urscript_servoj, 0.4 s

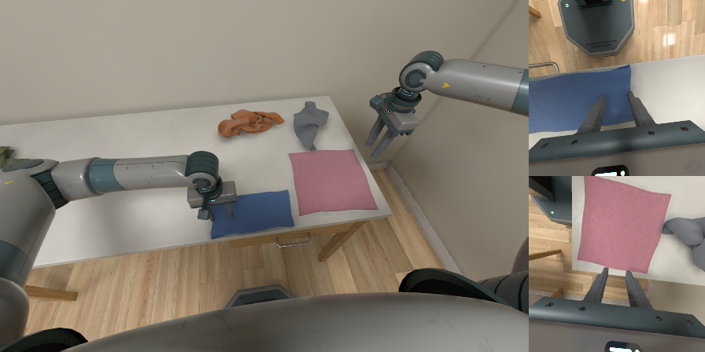R joints 89 68 -97 109 -93 82 -48, 539 -433 977, 0 0 -100, 100 -1 0, 40. L joints 64 31 -93 123 63 -89 94, 433 91 842, 0 0 -100, -2 100 0, 50. Torso joints 776. Base. Head -8 55. Camera 127 -12 1490, 56 -8 -82, -14 -99 0
servoj([1.5563, 1.1870, -1.6971, 1.8985, -1.6281, 1.4385, -0.8433]) # right
rq_move(175) # right
servoj([1.1218, 0.5324, -1.6149, 2.1430, 1.0930, -1.5568, 1.6480]) # left
rq_move(155) # left
set_torso([0.776])
set_base([0.000, 0.000, 0.0000])
set_head([-0.1409, 0.9601])

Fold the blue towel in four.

servoj([1.5556, 1.1855, -1.6973, 1.8968, -1.6281, 1.4382, -0.8436]) # right
servoj([1.1127, 0.5325, -1.6201, 2.1345, 1.0811, -1.5491, 1.6423]) # left
set_base([0.000, 0.000, 0.0001])
